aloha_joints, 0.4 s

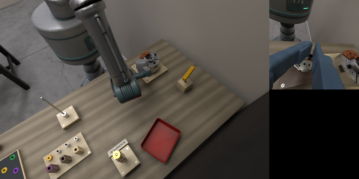R joints 29 63 86 18 89 4, 427 -127 94, -56 66 -50, 73 68 10, 7. Torso joints 249. Base. Camera 721 -476 621, -29 42 -86, 88 47 -7
[0.499, 1.105, 1.500, 0.323, 1.552, 0.073, 0.08, 0.249, 0.000, 0.000, 0.000]

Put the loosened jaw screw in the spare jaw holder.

[0.507, 1.152, 1.487, 0.334, 1.505, 0.065, 0.00, 0.249, 0.000, 0.000, 0.000]
